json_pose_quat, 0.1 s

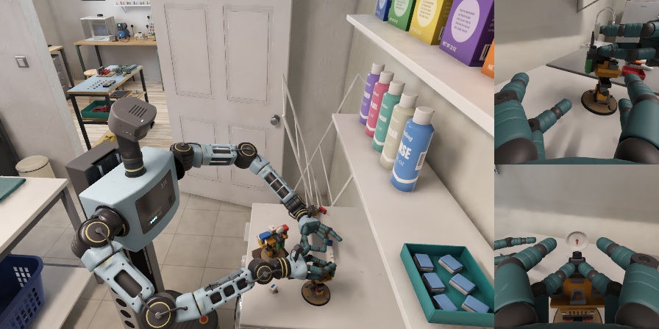R 687 58 154, 80 58 -13, 59 -81 0, 47, tips 19 -32 131, 19 32 131, -19 10 131, -19 -10 131. L 660 176 101, 63 -78 -6, -77 -63 8, 112, tips 19 66 131, 19 -66 131, -19 -14 128, -19 66 131. Base. Camera 700 -648 958, -31 78 -54, 93 36 -1
{"right": {"position": [0.687, 0.058, 0.154], "rotation": [0.202, -0.716, -0.233, -0.626], "gripper": 0.047, "thumb": [0.019, -0.032, 0.131], "index": [0.019, 0.032, 0.131], "middle": [-0.019, 0.010, 0.131], "ring": [-0.019, -0.010, 0.131]}, "left": {"position": [0.660, 0.176, 0.101], "rotation": [0.322, 0.668, -0.287, 0.606], "gripper": 0.112, "thumb": [0.019, 0.066, 0.131], "index": [0.019, -0.066, 0.131], "middle": [-0.019, -0.014, 0.128], "ring": [-0.019, 0.066, 0.131]}, "base": [0.000, 0.000, 0.000]}

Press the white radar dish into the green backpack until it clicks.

{"right": {"position": [0.688, 0.057, 0.151], "rotation": [0.198, -0.729, -0.234, -0.612], "gripper": 0.048, "middle": [-0.019, 0.007, 0.130], "ring": [-0.019, -0.009, 0.130]}, "left": {"position": [0.663, 0.176, 0.099], "rotation": [0.322, 0.669, -0.287, 0.605]}}
